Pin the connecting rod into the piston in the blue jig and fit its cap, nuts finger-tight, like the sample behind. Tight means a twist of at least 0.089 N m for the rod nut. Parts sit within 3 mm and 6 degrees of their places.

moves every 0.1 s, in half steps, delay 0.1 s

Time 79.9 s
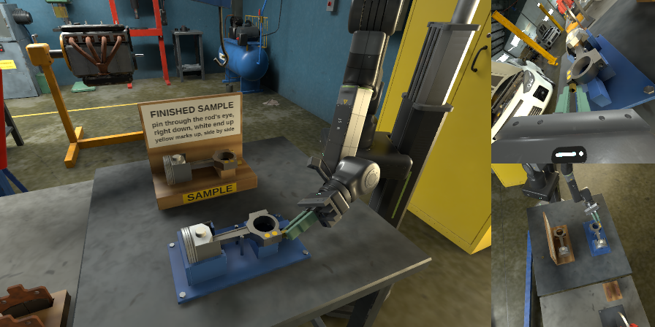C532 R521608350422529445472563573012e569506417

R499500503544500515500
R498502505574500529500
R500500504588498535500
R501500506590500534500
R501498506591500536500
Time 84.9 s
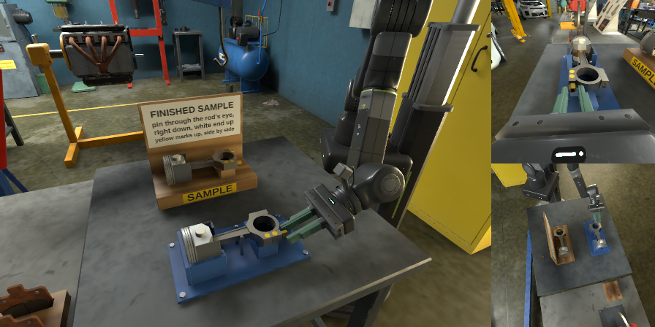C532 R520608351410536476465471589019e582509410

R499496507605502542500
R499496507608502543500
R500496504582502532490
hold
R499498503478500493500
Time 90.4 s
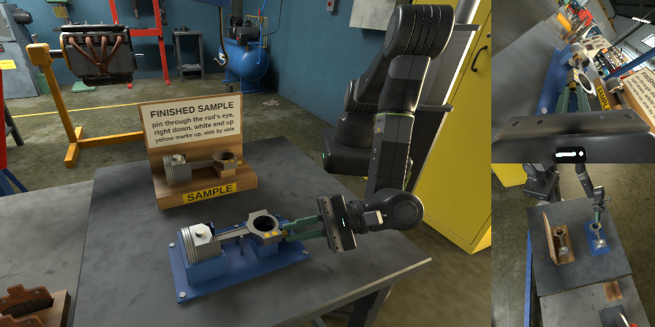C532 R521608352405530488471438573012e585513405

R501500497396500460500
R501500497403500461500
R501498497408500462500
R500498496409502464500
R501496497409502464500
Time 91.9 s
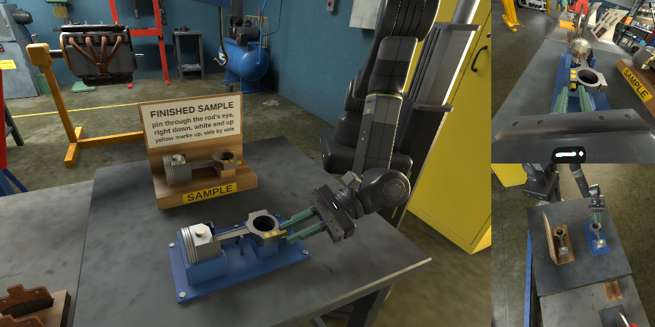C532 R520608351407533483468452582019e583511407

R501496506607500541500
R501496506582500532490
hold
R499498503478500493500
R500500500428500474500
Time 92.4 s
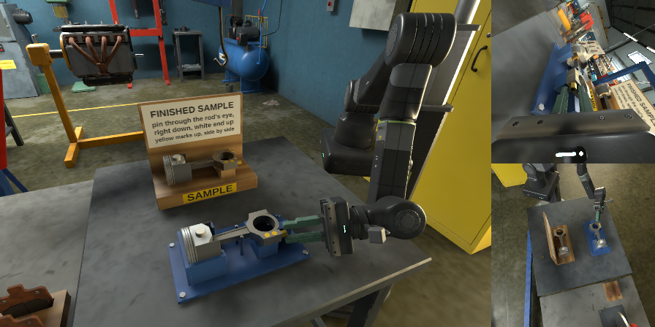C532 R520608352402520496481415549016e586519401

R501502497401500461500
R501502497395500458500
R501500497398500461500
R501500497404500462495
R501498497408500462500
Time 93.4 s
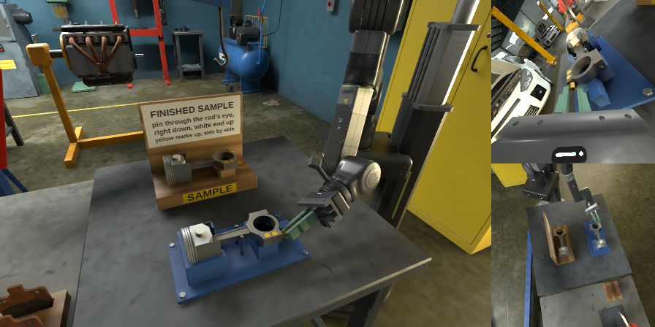C532 R521608350422529444472563572014e569506417

hold
R501498502500500500510
R501498502503500501506
R499498503506500503500
R499500503530500514500
R500502504563500526500
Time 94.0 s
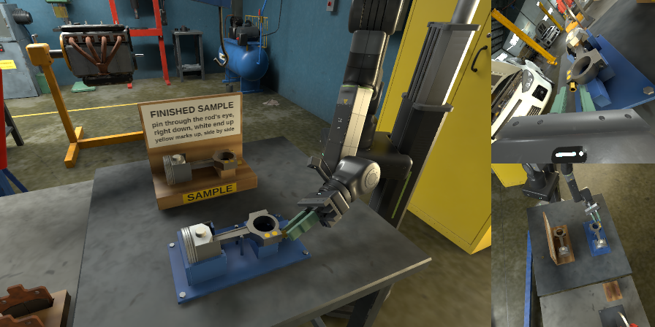C532 R521608350421530446471559575024e571506417

R501500506585500533500
R499498507590500534500
R499498507591500536500
R498498505596500538500
R499498507602502539500
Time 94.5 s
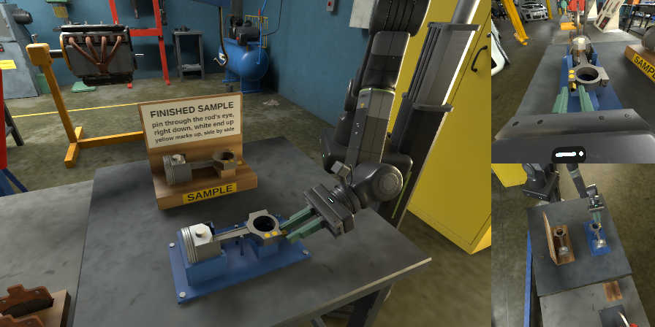C532 R520608351411536474464477590020e582509409

R499496507604502540500
R501494506605500542489
R500496504572500530500
R501498502523502510500
R499500503467500488500
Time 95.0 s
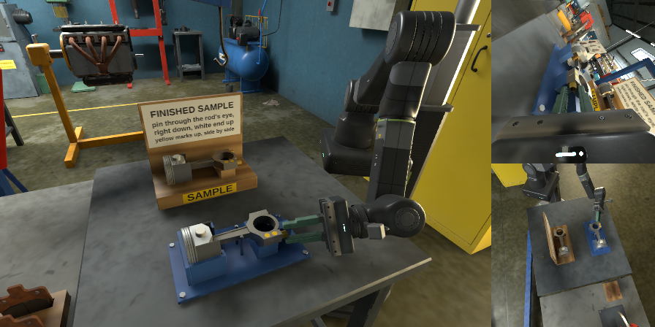C532 R520608352401517498484411541012e587520400

R500502500419500470500
R499502498398500461500
R501500497396500460500
R501500497398500461500
R501498497404500462500
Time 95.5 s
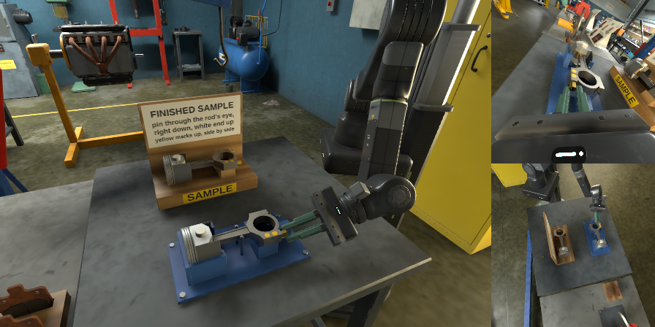C532 R521608351410536475465474590012e580508411

R501498497409500464500
R501498497409500464500
R501496497412500465510
R500496500443500478507
R500498500486500494500
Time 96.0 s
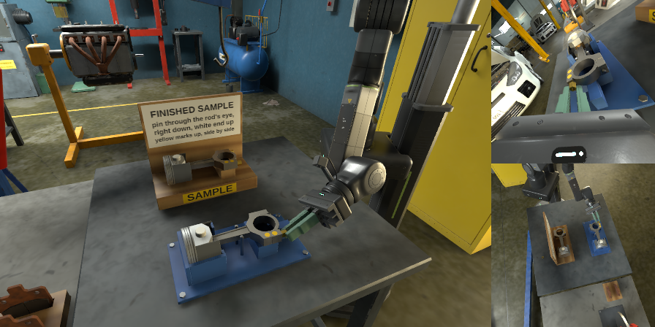C532 R521608350422531446471558576012e570506417

R499500503532500513500
R498500505568500527500
R500498504586500534500
R500498504590500534500
R501500506593502535500
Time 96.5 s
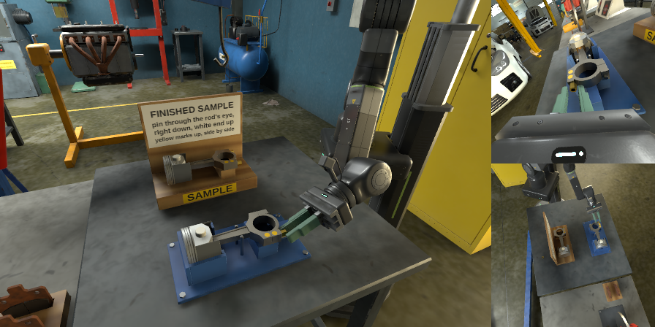C532 R520608351415537462464510593019e578506413

R500498509596502538500
R499498507602500539500
R499496507605500542500
R501496506603500541490
R500496504563502526500
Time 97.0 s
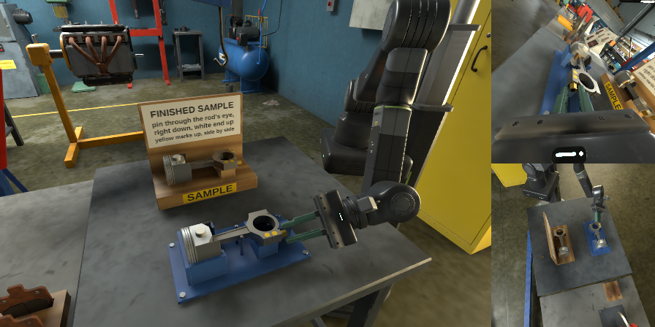C532 R520608352403523494477421557019e586519401

R499498503513502507500
R499498503458500484500
R500502500414498466500
R501502497396500460500
R502502495396500460500
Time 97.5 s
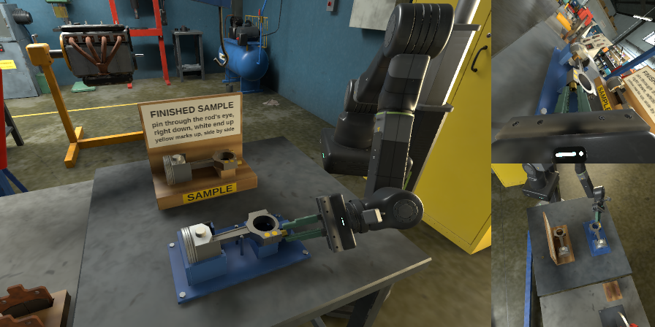C532 R520608352405530487471440574014e584512407

R501500497401500461495
R501500497406500463500
R501498497409500464500
R501498497409500464500
R501496497415500467510
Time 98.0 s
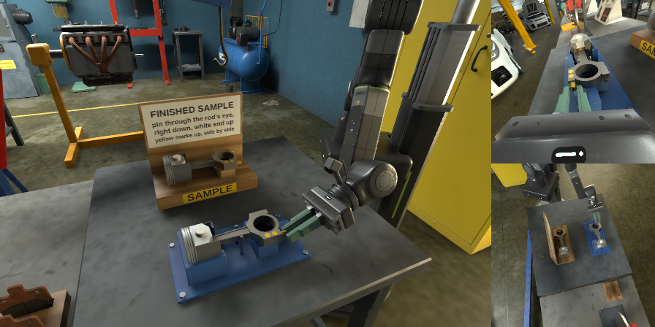C532 R521608350418535455466533588013e573505416

R500498500451500480506
R500498500494500497500
R499500503540500515500
R498500505574500529500
R501498506588500535500
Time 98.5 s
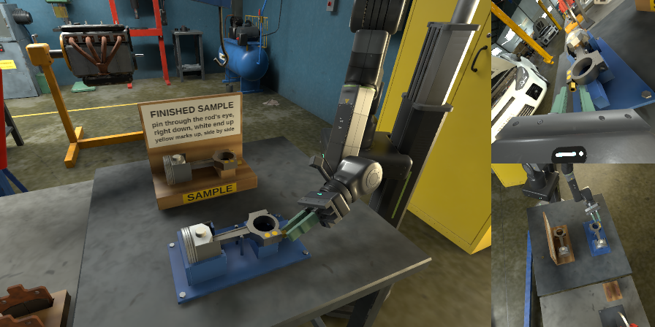C532 R521608350419534452467542585019e574505416

R501498506591500536500
R499500507594500537500
R499498507599500539500
R499498507602502539500
R499496507605502542500
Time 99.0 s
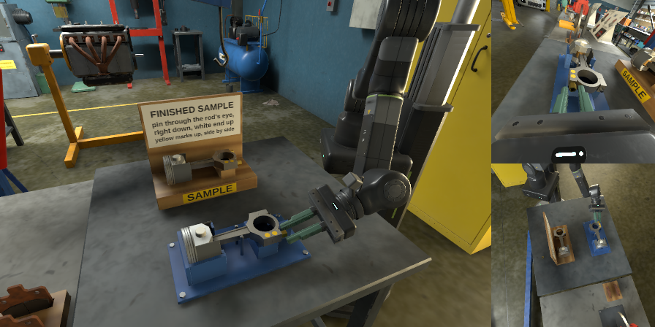C532 R520608351407533483468450580019e584513406

R500494504597500539490
R502496504554500521500
R500498504501500502500
R498502501447500480500
R499502498409500464500
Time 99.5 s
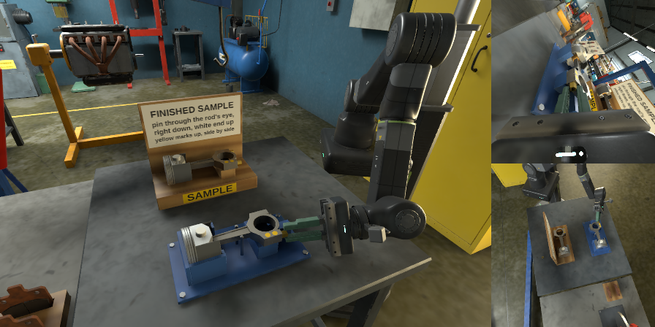C532 R520608352402520496481415549014e586517402

R501502497396500460495
R501500497396500460500
R501500497401500461500
R501500497406500463500
R501498497409500464500
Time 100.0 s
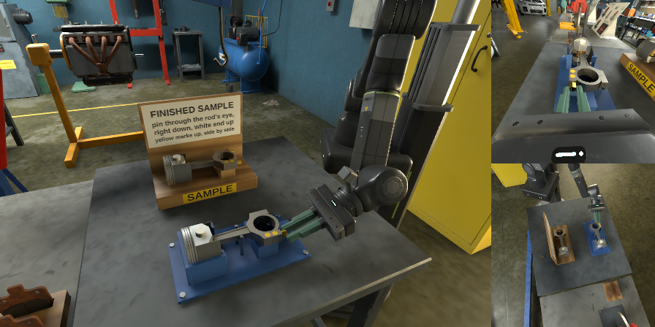C532 R521608351414537466464501593012e577506414

R501496497409500464500
R501496497421500469500
R500498500457500482500
R500498500486500494500
hold
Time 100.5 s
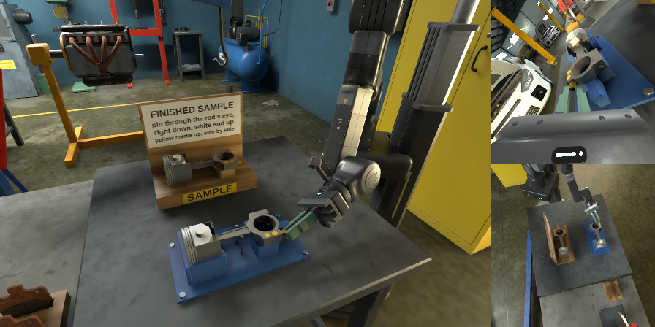C532 R521608350422530445472563573012e569506417

R501498502
R501498502501500502510
R501498502503500501507
R499498503514500506500
R499500503549500520500
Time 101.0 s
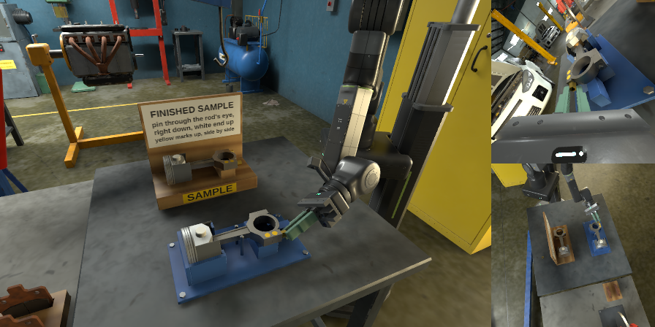C532 R521608350422531446471559575014e570506417

R500500504577500530500
R501498506586500534500
R499498507588500535500
R499500507590500534500
R501500506578500529488
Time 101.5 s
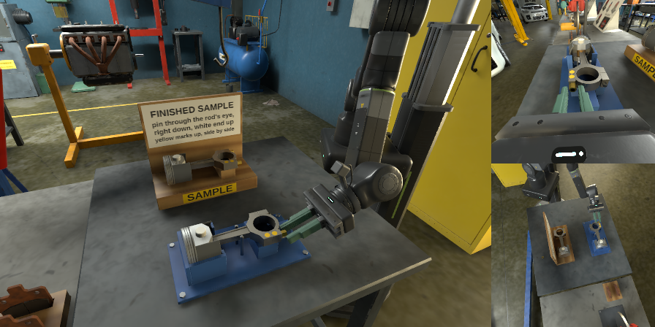C532 R520608351411537474464479591019e581508411

R502500504545502517500
hold
hold
R500498504492498497500
R500500504467498488500
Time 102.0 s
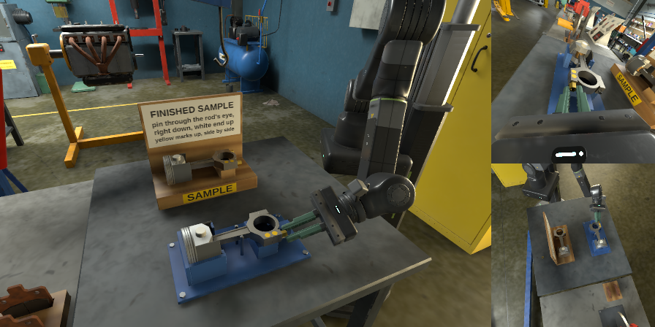C532 R520608351408535480466461586012e583510408

R500500504454498481500
R500500504470498486500
hold
hold
R500498500475500491500
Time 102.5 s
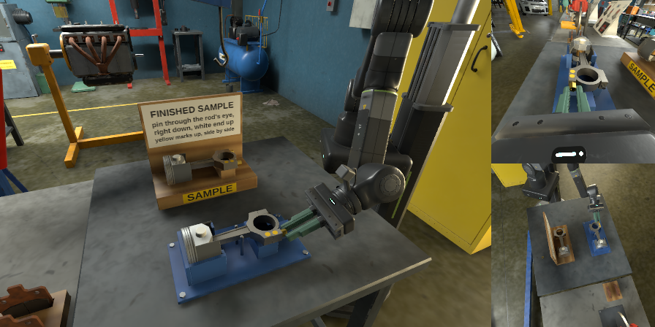C532 R521608352412537471463483591012e580507412

R500498500451500480500
R500498500445500477500
R500498500443500478500
R499498498443502478500
R500498500448502478500
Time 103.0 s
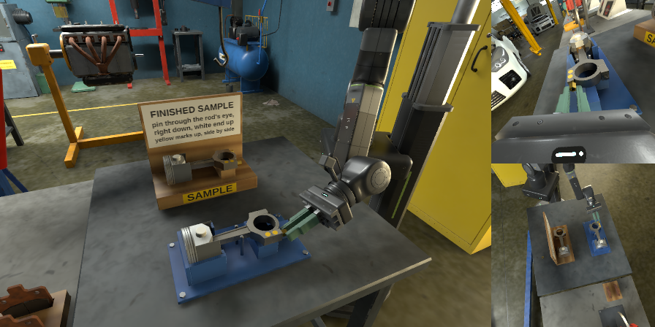C532 R521608351419535452465536586012e573505417

R500498500468500485500
hold
hold
hold
R501498502503500501510
R499498503509500504507
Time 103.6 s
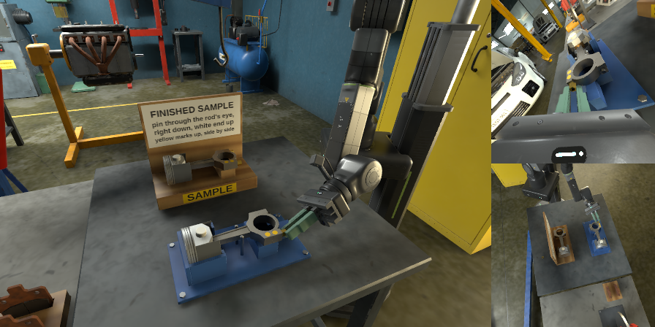C532 R521608351421533448467549580012e570505418

R499500503538500516500
R498500505569500529500
R497498508583500533500
R497498508586502534500
R499498507587500536500
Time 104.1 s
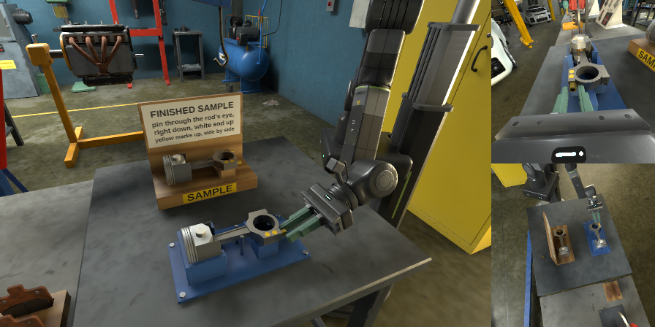C532 R520608352412537470462487592019e579507412

R501498506580500533489
R500498504549502520500
R501498502517500507500
hold
R501498502500500500495
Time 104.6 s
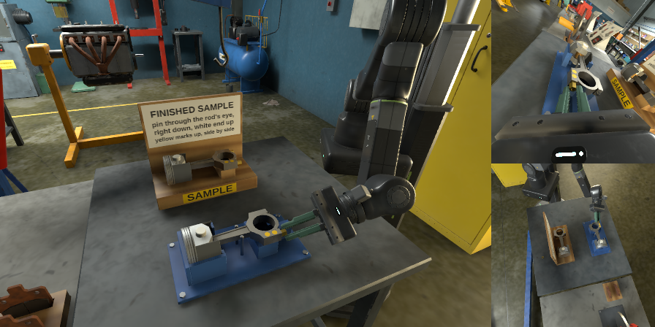C532 R520608352407533483467447579012e583511407

hold
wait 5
R503498501477500491500
R503500501455500483500
R503500501447500480500
R500498500449500479500
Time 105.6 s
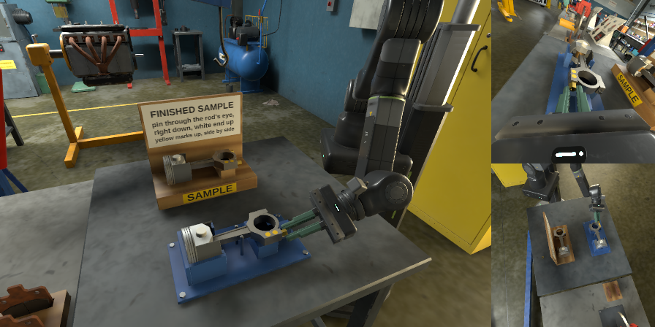C532 R521608352410536476464469588012e581508411

R502498499448500478500
R502498499448500478500
R500500500448500478500
R500498500446502479500
R500498500446502479500
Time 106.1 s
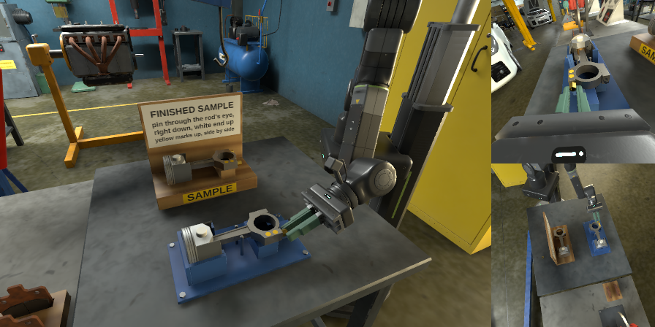C532 R521608351417537457462521590012e574505416

R500500500450500479500
R500500500468500485500
hold
hold
hold
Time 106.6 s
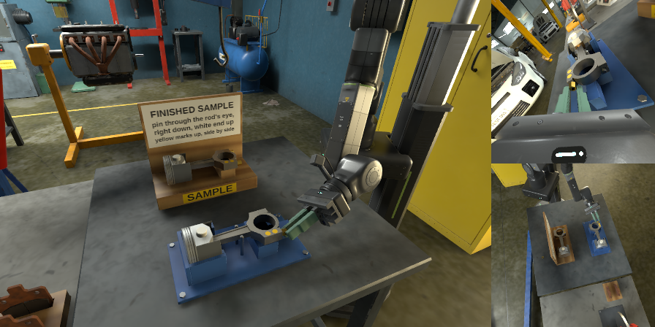C532 R521608351422533447467550580013e570505418

hold
hold
R499498503
hold
hold
R498498501500502500510
R498498501500502500506
R499498503
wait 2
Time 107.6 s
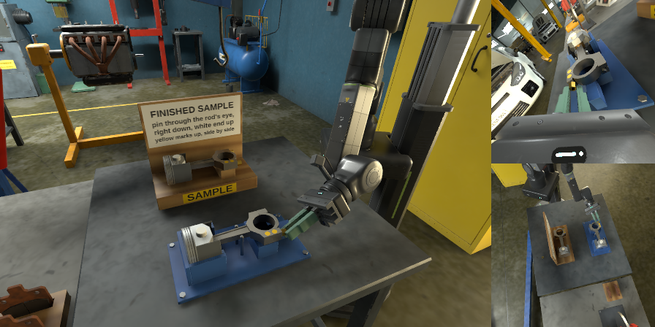C532 R521608351421533448467550580019e570505418

hold
R504498503
R506498503
R514492513499502498500
R522486529501504497500
